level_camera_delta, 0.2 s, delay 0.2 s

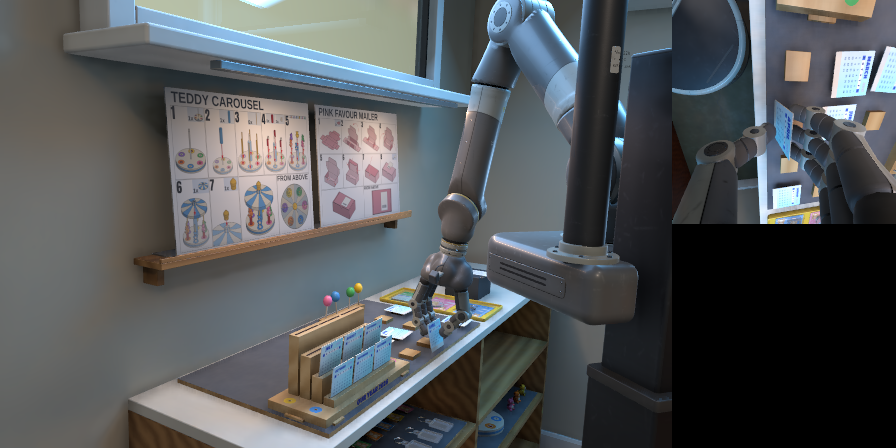R 243 414 1262, -14 99 9, -82 -16 55, 15, tips 0 -23 176, 30 14 178, 0 15 178, -30 14 178. Base. Camera 478, 0 14 99, 100 -3 0

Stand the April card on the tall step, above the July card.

R508490494500500499487t500507500i500492500m500492500r500493500 B500500500
